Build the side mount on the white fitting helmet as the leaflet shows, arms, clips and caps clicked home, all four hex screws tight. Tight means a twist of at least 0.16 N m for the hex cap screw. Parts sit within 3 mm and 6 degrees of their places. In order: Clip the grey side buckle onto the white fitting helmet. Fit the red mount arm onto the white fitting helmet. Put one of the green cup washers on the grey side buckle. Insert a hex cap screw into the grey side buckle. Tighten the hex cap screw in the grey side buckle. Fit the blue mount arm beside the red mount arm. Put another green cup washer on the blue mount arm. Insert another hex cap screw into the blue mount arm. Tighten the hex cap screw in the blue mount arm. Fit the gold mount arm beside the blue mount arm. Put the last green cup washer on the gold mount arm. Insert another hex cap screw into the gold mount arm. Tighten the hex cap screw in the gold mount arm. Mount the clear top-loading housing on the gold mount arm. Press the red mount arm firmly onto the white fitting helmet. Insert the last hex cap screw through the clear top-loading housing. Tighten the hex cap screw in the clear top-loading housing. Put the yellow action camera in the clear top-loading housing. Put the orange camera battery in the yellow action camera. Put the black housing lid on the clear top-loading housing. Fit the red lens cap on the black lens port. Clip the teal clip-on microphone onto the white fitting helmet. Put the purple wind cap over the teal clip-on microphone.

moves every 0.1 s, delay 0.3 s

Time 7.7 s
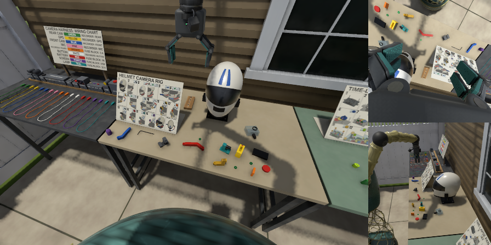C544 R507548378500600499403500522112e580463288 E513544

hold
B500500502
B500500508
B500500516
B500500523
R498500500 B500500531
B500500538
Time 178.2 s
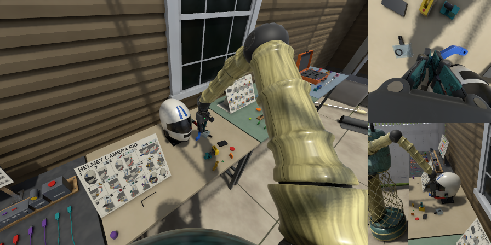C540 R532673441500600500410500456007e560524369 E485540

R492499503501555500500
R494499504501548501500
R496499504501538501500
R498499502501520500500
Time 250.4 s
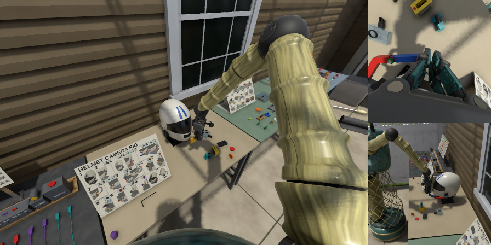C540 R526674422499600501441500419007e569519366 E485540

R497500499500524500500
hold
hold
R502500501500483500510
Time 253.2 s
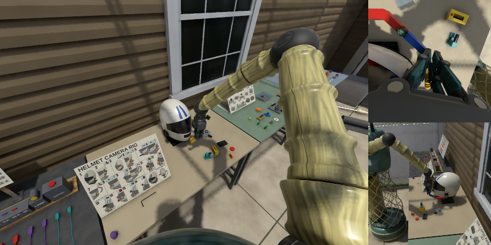C540 R527674425500600501522501402006e581526367 E485540

R496500494500558500500e461485497
R494500495500557500500
R494500497500550500500
R495500498500540500500
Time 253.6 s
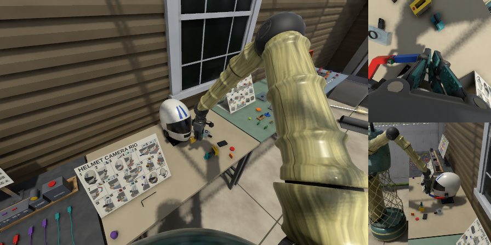C540 R526674422500600501440500420006e565517366 E485540

R497500500500522500500
R499500500500507500500
hold
hold
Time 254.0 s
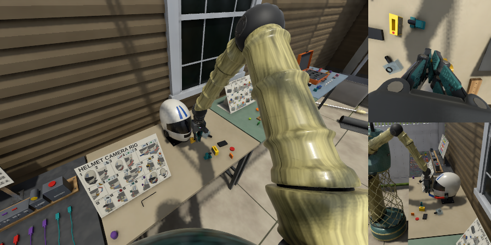C540 R524674420500600501403501476006e550513364 E485540

R502499501500482500510
R504499502500464500500
R506500504500453500500
R506501505499445500500
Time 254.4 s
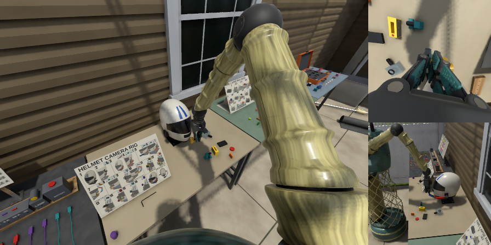C540 R524674420500600500403501475007e548513364 E485540

R504500505499442499500
R502500505500442499500e542520504
R500500506500443500500e540521503
R500500507500445500500e534522503
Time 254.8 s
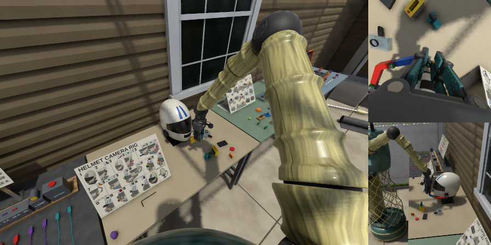C540 R526674422500600500447500415017e563517365 E485540

R498500507500445500500e528520502
R496500506500445500500e524520502
R495500505500446500500e521520502
R494500504500447500500e518519502
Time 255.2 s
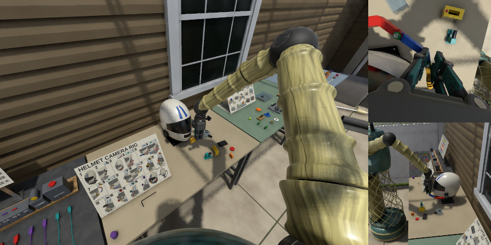C540 R527674425500600500520500402017e580525367 E485540

R494500502500450500500
R494500501500456500483
R497500500500481500500
R501499499500514501500
